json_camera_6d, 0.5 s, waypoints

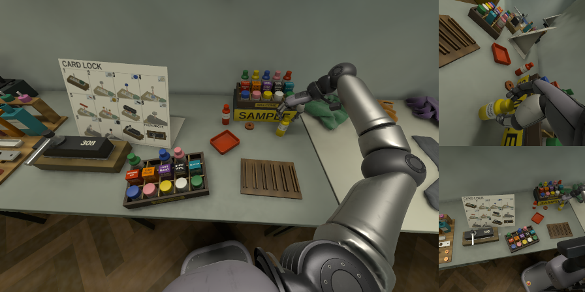R 270 -112 595, 0 62 78, -97 -19 15, 34, tips 13 16 105, 20 62 105, 6 62 105, -8 34 55. Base. Head -13 52. Camera 494, 0 -62 -78
{"arm": {"position": [0.270, -0.112, 0.595], "rotation": [-0.242, 0.762, -0.600, -0.970, -0.188, 0.153], "gripper": 0.034, "thumb": [0.013, 0.016, 0.105], "index": [0.020, 0.062, 0.105], "middle": [0.006, 0.062, 0.105], "ring": [-0.008, 0.034, 0.055]}, "base": [0.000, 0.000, 0.000], "head": [-0.220, 0.901]}

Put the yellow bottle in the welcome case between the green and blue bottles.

{"arm": {"position": [0.270, -0.112, 0.595], "rotation": [-0.240, 0.764, -0.600, -0.971, -0.187, 0.150], "gripper": 0.017, "thumb": [0.012, 0.025, 0.105], "index": [0.020, 0.053, 0.105], "middle": [0.006, 0.055, 0.105], "ring": [-0.008, 0.033, 0.054]}, "base": [0.000, -0.001, 0.000], "head": [-0.217, 0.900]}
